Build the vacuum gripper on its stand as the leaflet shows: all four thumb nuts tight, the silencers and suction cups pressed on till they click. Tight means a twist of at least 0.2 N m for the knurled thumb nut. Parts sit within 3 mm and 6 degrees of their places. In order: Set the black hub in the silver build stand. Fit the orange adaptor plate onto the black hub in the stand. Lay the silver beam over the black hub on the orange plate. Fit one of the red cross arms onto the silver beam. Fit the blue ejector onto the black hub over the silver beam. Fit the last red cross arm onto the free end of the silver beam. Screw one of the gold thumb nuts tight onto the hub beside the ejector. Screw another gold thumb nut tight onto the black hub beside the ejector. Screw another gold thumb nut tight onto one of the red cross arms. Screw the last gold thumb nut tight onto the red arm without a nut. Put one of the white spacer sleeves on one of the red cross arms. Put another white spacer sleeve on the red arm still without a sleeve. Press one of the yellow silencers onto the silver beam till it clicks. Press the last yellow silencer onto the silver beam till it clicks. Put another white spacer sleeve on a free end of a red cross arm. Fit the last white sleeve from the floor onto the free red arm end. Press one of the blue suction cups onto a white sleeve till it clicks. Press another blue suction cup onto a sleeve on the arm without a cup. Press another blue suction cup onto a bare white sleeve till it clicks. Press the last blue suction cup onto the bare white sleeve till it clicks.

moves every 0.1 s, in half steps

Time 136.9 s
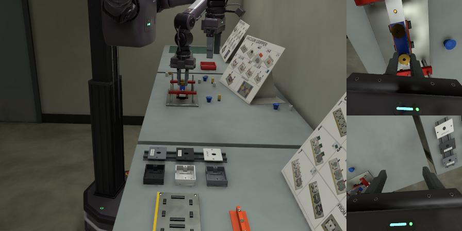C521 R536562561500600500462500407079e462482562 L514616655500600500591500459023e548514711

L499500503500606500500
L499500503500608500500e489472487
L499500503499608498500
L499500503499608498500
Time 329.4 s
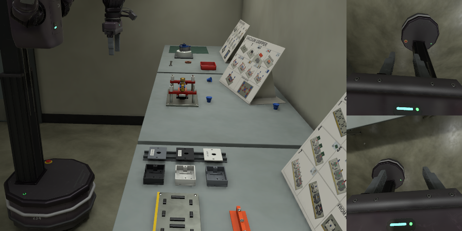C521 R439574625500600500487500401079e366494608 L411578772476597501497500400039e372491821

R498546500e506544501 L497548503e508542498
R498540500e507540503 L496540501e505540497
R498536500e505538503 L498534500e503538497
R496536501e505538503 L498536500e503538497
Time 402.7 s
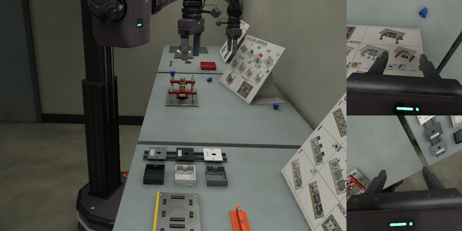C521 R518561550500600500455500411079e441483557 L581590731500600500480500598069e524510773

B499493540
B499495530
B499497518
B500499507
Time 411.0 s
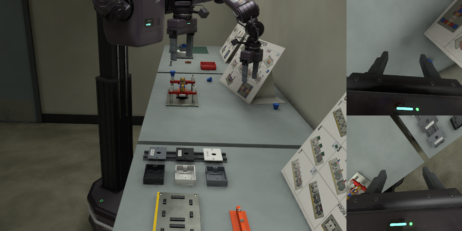C521 R508562548500600500440500420079e436482569 L585600622500600501569500572069e556510689

hold
hold
hold
hold
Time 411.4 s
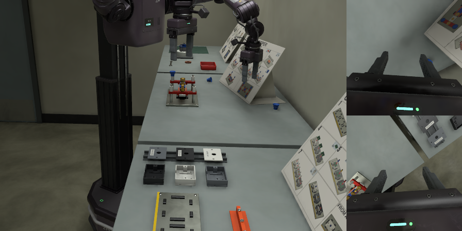C521 R508562548500600500440500420079e436483569 L585600622500600500569500572069e556510689

L497498505
hold
hold
hold
hold
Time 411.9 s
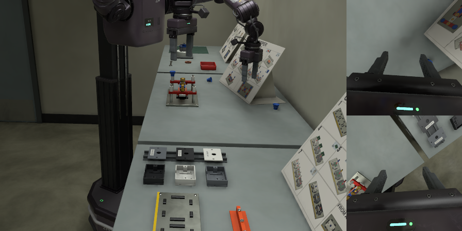C521 R508562548500600500440500420079e436483569 L585600622500600500569500572069e556510689

L502494506500492500500
L506492510499482499500
L516508518497476500500
L524526521499476501500
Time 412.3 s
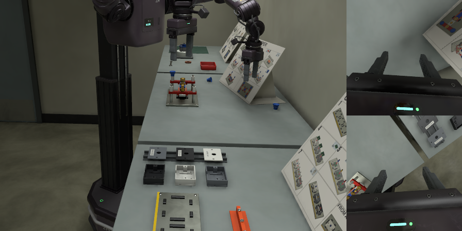C521 R508562548500600500440500420079e436483569 L587600624500600500560500580069e557511691

L520532517500482500500
L508528509500490500500
L500516506
hold
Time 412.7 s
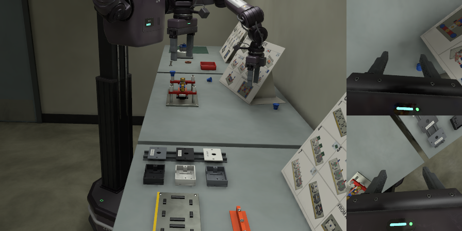C521 R508562548500600500440500420079e436483569 L590606625500600500553500585069e558515691

hold
hold
L500490503
L500482503
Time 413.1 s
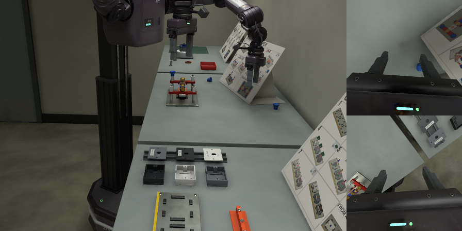C521 R508562548500600500440500420079e436483569 L590605626500600500553500585069e558515691

L500486503
L498494504
L498506504
L498514504
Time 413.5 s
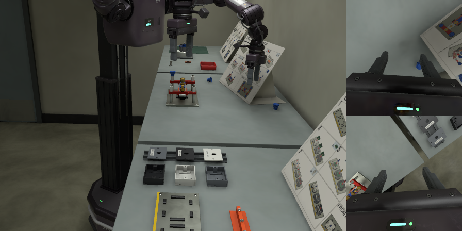C521 R508562548500600500440500420079e436483569 L590604625500600500553500585069e558514691

L498512504
L498504504
hold
hold
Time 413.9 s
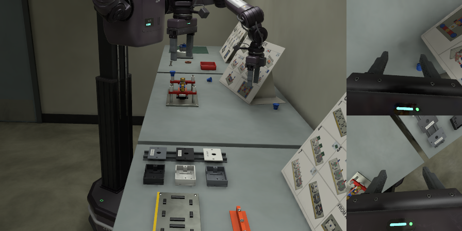C521 R508562548500600500440500420079e436483569 L590606625500600500553500585069e558515691

R499498511500474500500 L499484517500500500503
R500500518500450500500 L501470531
R502504533500438500500 L506458551
R504512547500434500500e509492508 L509450570e515462559
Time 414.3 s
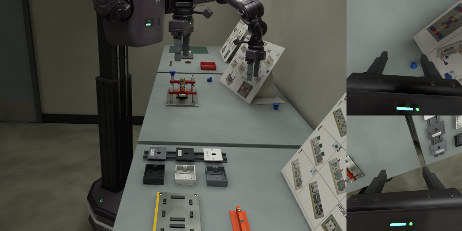C521 R508563552500600500474500403079e435482569 L591599633500600500553500585072e561511698

R507522558500432500500 L511444581e512456570
R506528564500432500500e512512492 L511440587500500500504e504450571
R508532566500434500500 L510440590e500454572
R506536564500434500500 L512442589e497464572
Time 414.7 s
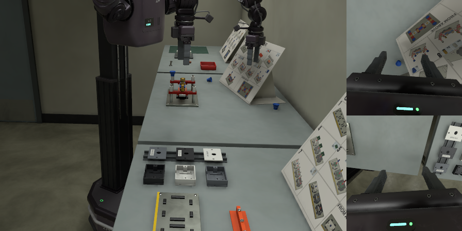C521 R510570566500600500526500403079e436483569 L594586652501600499553500585076e563500717

R505528554500434500500e518516490 L512444589e489462569
R503520540500436500500 L510442590e482458564
R500512524501434499500 L510442590e481468563
R499504517501432499500 L508442590501500501503e478472560
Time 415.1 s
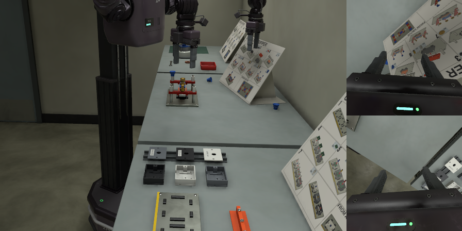C521 R511574574500600500570500429079e438484568 L597573672500600499553500585076e559492734

R499504517500434500500e510510494 L509444591e474472555
R502506520500434500500 L511446587501500499504e469466549
R502510523500432500500 L508454578e472474541
R501510528500432500500 L507464568e481488533
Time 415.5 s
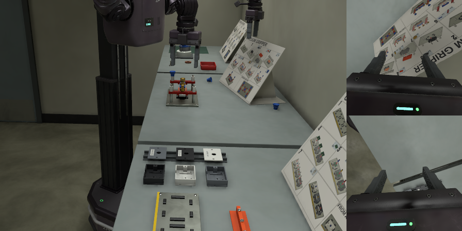C521 R512576578500600500596500473079e440484568 L599562690501600499553500585080e552485747

R501510531500432500500e516506499 L506482551501500501500e489498521
R501510531500432500500e517516493 L504496534
R501514531500432500500e517506498 L501500516
R502514533501432499500e520498504 L497500503
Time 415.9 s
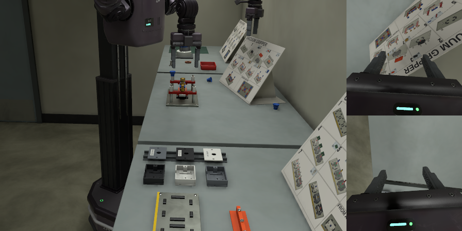C521 R513579585500600500597500526079e443485568 L600562696500600500553500585080e550485752

R501514534500432500500e521510497
R501514534500432500500
R501516534500434500500
R502514536501434499500
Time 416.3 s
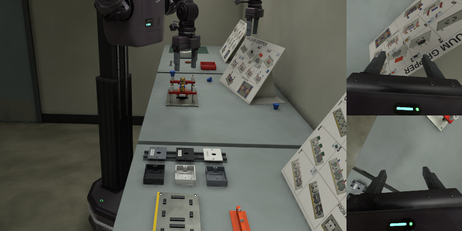C521 R514582593500600500571500571079e447486568 L600562696500600500553500585080e550485752

R501516534501432499500e526512499
R502518533500432500500e528514499
R501520531500432500500e529504506
R503520530500434500500e528498510
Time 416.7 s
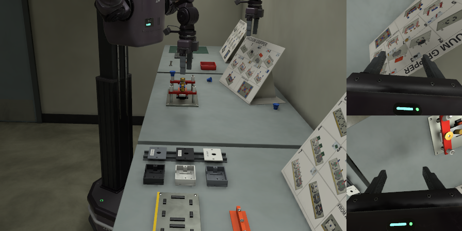C521 R515586600500600500526500597079e453488568 L600562696500600500553500585080e550485752

R500522524500440500500e526498509
R498522518501450499500e521502505
R498512510501472499500
hold
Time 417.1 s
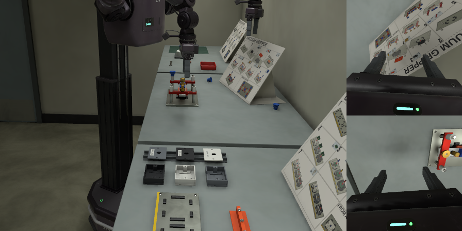C521 R515590604500600500496500600079e456487570 L600562696500600500553500585080e550485752

R499498499500500500500
hold
R497500500
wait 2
L496496498
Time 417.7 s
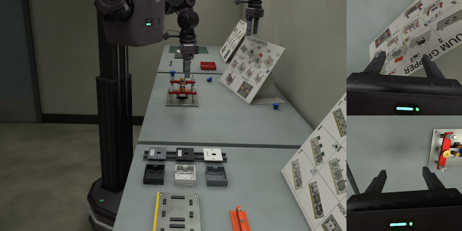C521 R515590603500600500496500600079e457487570 L600562696500600500553500585080e550485752

hold
hold
R497498500
hold
B498499504
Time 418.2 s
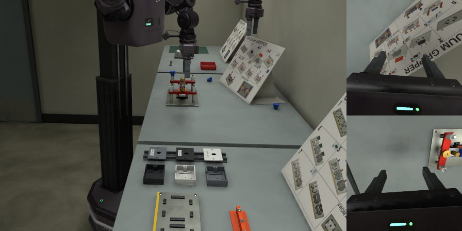C521 R515590603500600500496500600079e457487570 L600561696500600500553500585080e550485752

B494498514
B488496528
B481495541
B475493553
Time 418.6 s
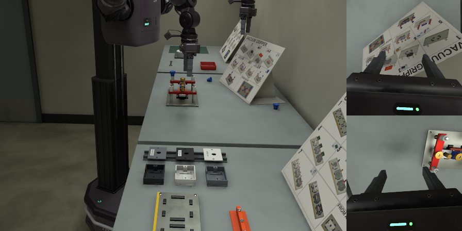C521 R517590612500600500486500599079e460487572 L592562712500600500544500590080e539485761

B472491562
B470490568
B468489571
B468489571
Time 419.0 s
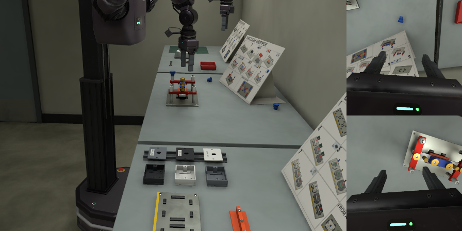C521 R517590631500600500466500594079e470487580 L569561745500600500525500597080e509485781

B470490568
B473491561
B477492551
B482494540
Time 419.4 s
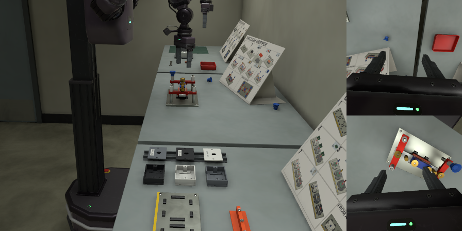C521 R513590646500600500450500586079e478487588 L545561768500600500507500600080e478485793

B488497526
B495499512
hold
hold
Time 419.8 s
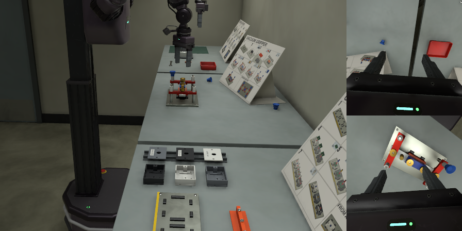C521 R513590649500600500447500585079e479487591 L540561771500600500504500600080e470485795

hold
hold
hold
hold
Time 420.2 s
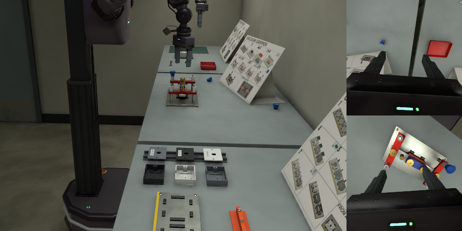C521 R513590649500600500447500585079e479487591 L540561771500600500504500600080e469485795

hold
hold
hold
R489492508500508500500
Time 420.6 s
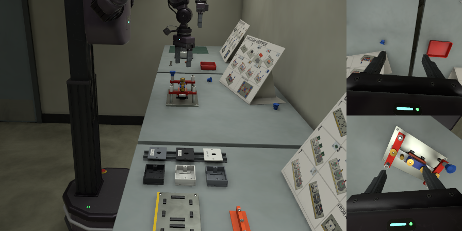C521 R513590649500600500448500585079e479487591 L540561771500600500504500600080e469485795

R480486522500516500500
R469486539500518500500
R460492551500520500500
R458496556500524500500
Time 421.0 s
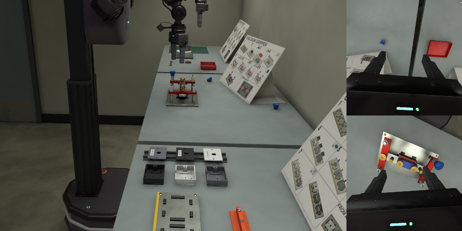C521 R506588659500600500461500592079e481486594 L540561771500600500504500600080e469485795

R460496553500528500500
R458498554500530500500
R456500554502532500500e521498543
R458504554502532500500
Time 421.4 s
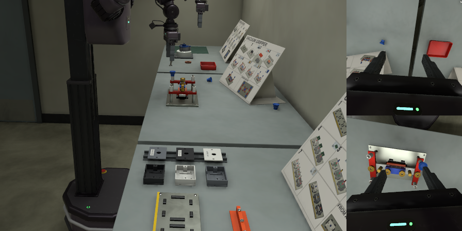C521 R497588671500600500484500599079e486486603 L540561771500600500504500600080e469485795

R461508549500530500500
R470514535500524500500
R482518520502516500500
R491512508502508500500
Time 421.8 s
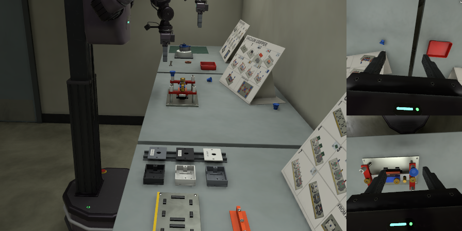C521 R492591678500600500500500600079e491488611 L540561772500600500504500600080e469485795

hold
hold
R498498498500500500500
hold
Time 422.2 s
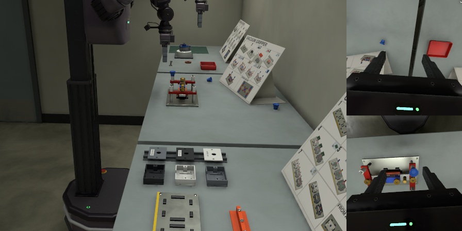C521 R492591678500600500500500600079e491488612 L540561771500600500504500600080e469485795

R499496504500498500500
R499494513500494500500
R500496531
R501498543500498500500
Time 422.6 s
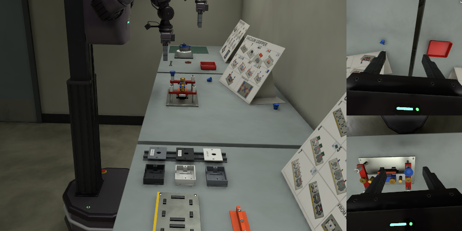C521 R492590684500600500498500600079e492488615 L540561771500600500504500600080e469485795

R501498536
R501500524
R500510508502498500500
R498520498
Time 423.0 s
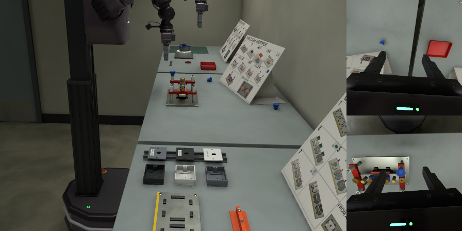C521 R493592688500600500496500600079e494489621 L540561772500600500504500600080e469485795

R497514496
hold
hold
hold
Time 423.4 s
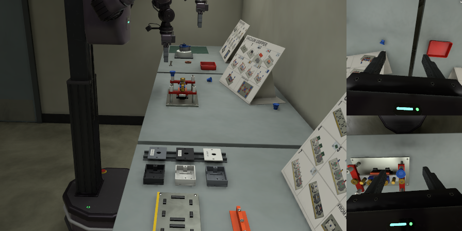C521 R493593688500600500496500600079e495490622 L540561772500600500504500600080e469485795

hold
hold
R498500492
hold
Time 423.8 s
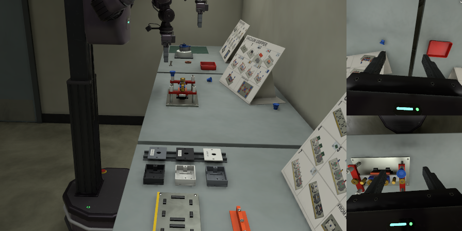C521 R493593688500600500496500600079e495490621 L540561772500600500504500600080e469485795

hold
hold
hold
B503500492
B510501476
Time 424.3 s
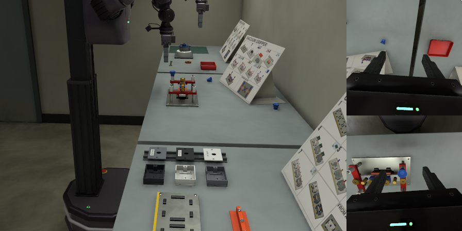C521 R493593687500600500498500600079e494490620 L542561770500600500505500600080e471485794

R501500496 B517502459
B522502447
B525501441
B524501443
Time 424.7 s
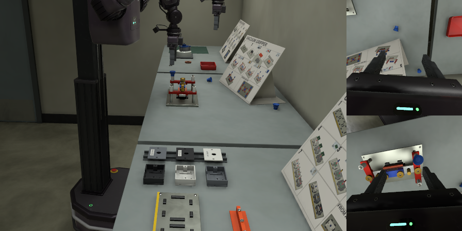C521 R503594673500600500515500599079e492490609 L565562747500600500522500598080e496485784

B520502452
B513501467
B506500485
hold
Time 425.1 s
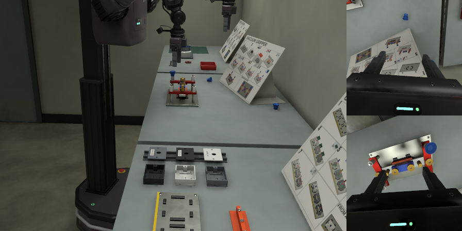C521 R506593666500600500523500597079e490490601 L573561734500600500530500595080e511485776

hold
hold
hold
hold
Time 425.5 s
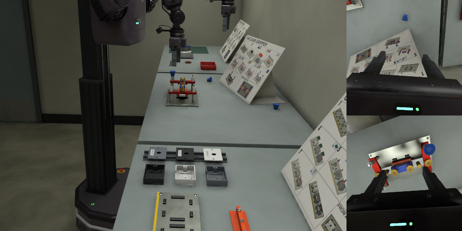C521 R506593666500600500523500597079e490490601 L573561735500600500530500595080e511485776

hold
hold
hold
hold
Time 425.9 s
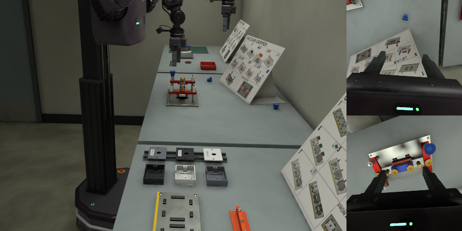C521 R506593666500600500523500597079e490490601 L573561735500600500530500595080e511485776

R500490487 L494502496500504500500
R503482470 L490508494500510500500
R505476448 L478524488500516500500
R509470428 L465538484500522500500
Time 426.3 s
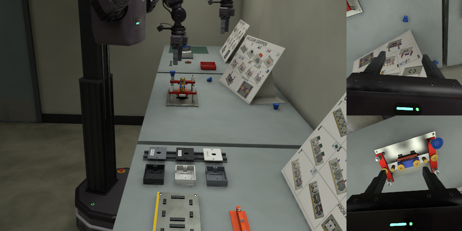C521 R507589658500600500523500597079e486488596 L570566733500600500539500592080e511486777

R511464416 L454542485500528500500
R512462409 L445540490500534500500
R512464404e435488443 L438534502500536500500
R512464404e435490452 L433530514500536500500
